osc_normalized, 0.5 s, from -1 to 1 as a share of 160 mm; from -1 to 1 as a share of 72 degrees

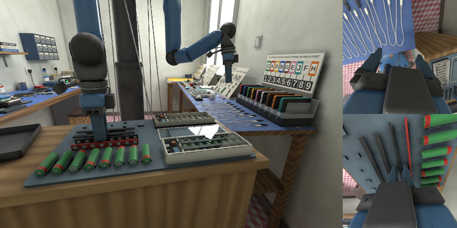R 479 -264 898, 0 0 -100, 95 -32 0, 18. L 379 360 1008, 13 6 -99, 65 -76 4, 94. Base. Camera 926 -296 1102, -81 48 -33, 51 86 1

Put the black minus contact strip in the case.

[0.001, 0.000, -0.010, 0.000, 0.000, 0.000, 1.00, 0.000, 0.000, 0.000, 0.000, 0.000, 0.000, -1.00, 0.000, 0.000, 0.000]
